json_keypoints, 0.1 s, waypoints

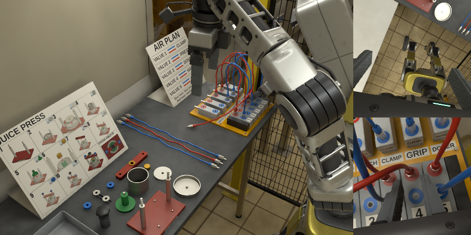R 326 -525 85, 59 -15 -80, -24 -97 0, 27. L 362 181 563, 0 0 -100, 0 -100 0, 110. Base. Camera 183 828 952, 28 -75 -60, -93 -36 0
{"right": {"points": [255.2, -507.3, 180.3, 331.4, -502.7, 84.8, 320.1, -547.9, 85.0]}, "left": {"points": [361.8, 180.9, 683.4, 361.9, 115.9, 563.4, 361.7, 245.9, 563.5]}, "base": [0.0, 0.0, 0.000]}

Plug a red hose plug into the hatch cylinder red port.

{"right": {"points": [220.4, -495.9, 201.6, 296.4, -491.0, 106.0, 285.1, -536.1, 106.0]}, "left": {"points": [360.0, 181.4, 684.3, 360.1, 116.4, 564.3, 359.9, 246.4, 564.3]}, "base": [0.0, 0.1, 0.000]}
